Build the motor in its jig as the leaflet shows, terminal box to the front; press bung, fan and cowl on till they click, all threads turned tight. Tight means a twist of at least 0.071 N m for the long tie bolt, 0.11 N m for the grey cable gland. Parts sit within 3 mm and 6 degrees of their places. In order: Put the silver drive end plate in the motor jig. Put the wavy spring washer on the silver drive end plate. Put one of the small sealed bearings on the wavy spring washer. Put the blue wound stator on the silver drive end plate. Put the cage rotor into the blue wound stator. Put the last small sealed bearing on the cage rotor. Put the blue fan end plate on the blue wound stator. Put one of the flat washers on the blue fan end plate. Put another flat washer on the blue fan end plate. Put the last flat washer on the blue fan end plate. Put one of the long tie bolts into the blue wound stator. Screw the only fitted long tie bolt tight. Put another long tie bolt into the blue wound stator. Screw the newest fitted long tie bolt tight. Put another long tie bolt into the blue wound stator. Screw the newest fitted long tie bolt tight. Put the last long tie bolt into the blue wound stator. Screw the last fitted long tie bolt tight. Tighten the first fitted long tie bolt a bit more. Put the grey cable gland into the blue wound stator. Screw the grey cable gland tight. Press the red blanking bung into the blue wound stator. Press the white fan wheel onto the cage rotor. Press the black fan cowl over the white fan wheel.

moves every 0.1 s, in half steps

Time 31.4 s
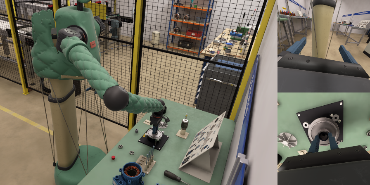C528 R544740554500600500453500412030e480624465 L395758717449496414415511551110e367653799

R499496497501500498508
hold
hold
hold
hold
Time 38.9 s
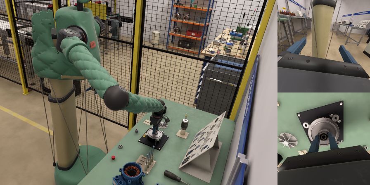C528 R545740554500600500453500412034e480623465 L395758717449496414415511551110e367653799

hold
hold
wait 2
R496476492
R492456480500502500492
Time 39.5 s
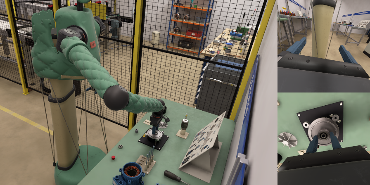C528 R544738554500600500454500411040e479622464 L395758717449496414415511551110e367653799

R479448449500508500500
R464454417500512500490
R455462393500516500500
R451470385500516500493e410466441
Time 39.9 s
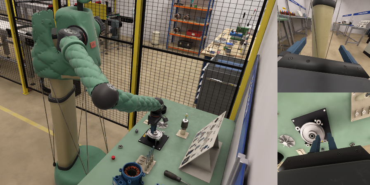C528 R538729538500600500447500415024e465616453 L395758717449496414415511551110e367653799

R453478386500516500500e410468448
R455480387500516500492e408472453
R453484386500516500500e404478458
R452484383500518500500e403476462
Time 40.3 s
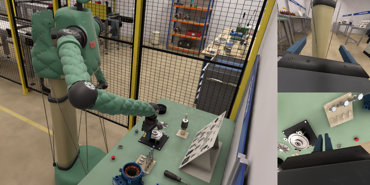C528 R529725514501600500437500422009e445609442 L395758717449497414414511551110e367653799

R450486383500518500500
R452486383500516500500
R453486386500516500500
R452486383499516502503
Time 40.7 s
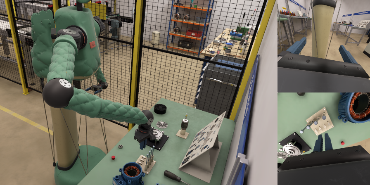C528 R519722489501600500428501431009e423605436 L395758717449497414415511551110e367653799

R453488386499516502503
R454490388500516500503
R458494402498514499495
R467496420498512499500
